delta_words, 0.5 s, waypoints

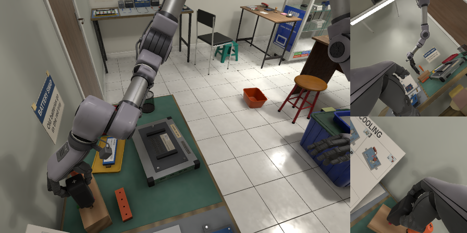R -265 484 267, 0 100 0, -84 0 -54, 36, tips 14 21 124, 23 71 125, 5 72 125, -12 43 56, -28 40 51. L 457 496 374, -68 73 -8, 73 68 9, 96, tips 15 12 123, 26 -105 124, 5 -106 125, -16 -106 122, -40 -102 103. Base. Camera 688, 0 66 75, 100 0 0

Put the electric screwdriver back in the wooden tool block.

R right 0 tipaway 1 open 4t500498500i500502500m500502500r500500500l500499500 L right 0t500500500i500500500m500500500 B500500500
